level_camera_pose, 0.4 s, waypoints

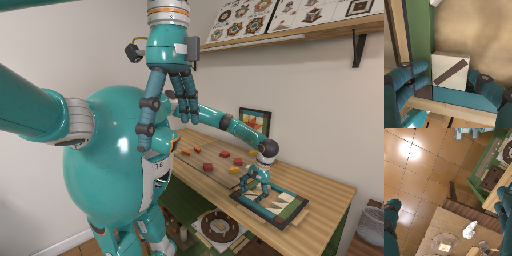R -33 83 292, 0 100 0, 39 0 92, 126, tips 0 -75 146, 12 74 147, -12 74 147. L 258 499 680, -14 98 17, 61 22 -76, 54, tips 0 36 145, 12 -35 147, -12 -35 147. Base. Camera 534, 0 28 96, 100 0 0
R492521323500600500539500592126t500500500i500500500m500500500 L565625420486598517561522424054t500500500i500500500m500500500 B500500500

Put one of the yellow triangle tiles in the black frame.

L565623420486598517561522424054t500501500m500499500
